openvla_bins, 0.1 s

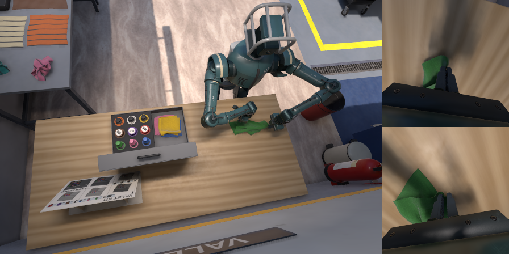R 356 -56 1405, -10 31 95, 18 -93 33, 9. L 560 -4 1370, -10 32 94, 16 94 -30, 2. Base. Camera 1287, 10 -31 -94

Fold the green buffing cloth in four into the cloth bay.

128 128 128 128 128 128 15 128 128 128 128 128 128 7 128 128 128
